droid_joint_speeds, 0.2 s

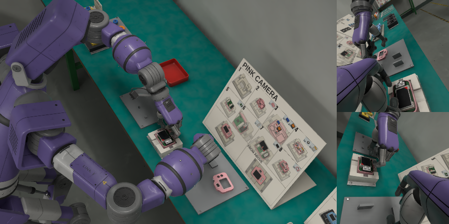R joints 104 73 -72 92 111 -62 -47, 521 -325 80, 0 1 -100, 53 85 1, 27, tips 16 18 106, 16 77 108, 6 43 74, -10 40 66. L joints 120 8 -96 87 86 -48 7, 486 -171 65, -2 1 -100, -28 96 1, 14, tips 17 -27 106, 17 -69 108, 6 -43 74, -10 -40 66. Torso joints 343. Base. Camera -6 -1117 1437, 30 57 -76, 89 -46 0

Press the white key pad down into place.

[0.01, 0.00, 0.00, 0.01, 0.00, -0.01, 0.01, 0.72, 0.000, 0.000, 0.000, 0.000, 0.000, 0.000, 0.000, 0.000, 0.000, 0.000, 0.000, 0.000, 0.22, -0.04, -0.25, 0.31, -0.73, 0.06, 1.31, 0.86, 0.000, -0.009, 0.000, 0.001, 0.005, 0.000, 0.000, 0.000, 0.000, 0.000, 0.000, 0.000, -0.004, 0.000, 0.000, 0.00]
